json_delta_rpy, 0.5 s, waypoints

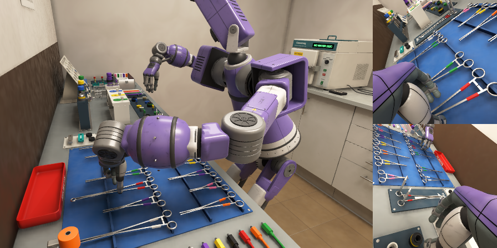R 298 -436 167, 0 0 -100, 71 70 0, 28, tips 15 25 125, 24 68 125, 6 68 125, -10 40 66. L 568 161 36, 0 0 -100, 1 100 0, 31, tips 15 -24 124, 24 -70 125, 6 -70 125, -10 -40 66. Base. Camera 620 762 462, -37 -85 -37, -92 39 3

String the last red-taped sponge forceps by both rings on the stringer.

{"right": {"position": {"x": 0.0, "y": 0.1, "z": -0.1}, "thumb": {"thumb_x": 0.0, "thumb_y": -0.2, "thumb_z": -0.2}, "index": {"index_x": 0.1, "index_y": -0.5, "index_z": 0.2}, "middle": {"middle_x": 0.0, "middle_y": 0.2, "middle_z": 0.1}, "ring": {"ring_x": 0.0, "ring_y": 0.0, "ring_z": 0.3}}, "left": {"position": {"x": 0.7, "y": -1.4, "z": -16.9}, "rotation": {"roll": 0.4, "pitch": -0.3, "yaw": 0.5}, "grip": 0.20, "thumb": {"thumb_x": 0.1, "thumb_y": -5.8, "thumb_z": 0.0}, "index": {"index_x": 0.0, "index_y": 6.9, "index_z": 0.0}, "middle": {"middle_x": 0.0, "middle_y": 8.7, "middle_z": 0.1}, "ring": {"ring_x": 0.0, "ring_y": 0.0, "ring_z": 0.1}}, "base": {"forward": 0.0, "left": 0.1, "turn_left": 0.0}}
